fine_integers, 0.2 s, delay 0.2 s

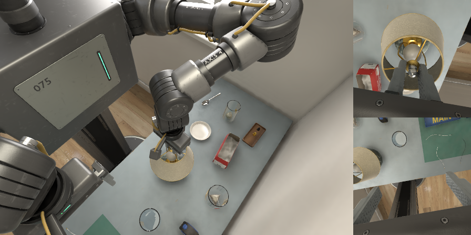R 349 -168 439, 0 0 -100, 0 -100 0, 110. L 348 89 235, 0 0 -100, -100 6 0, 21. Base. Camera 506 -93 840, -31 40 -86, 78 63 1
34886,-16789,43867,-31394,3,-18,11000,34778,8923,23540,21510,-22872,50,2106,0,0,0

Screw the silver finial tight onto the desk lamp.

34870,-16788,43875,-31395,2,-24,11000,34766,8960,23530,22373,-22011,-4,1406,-3,0,-2
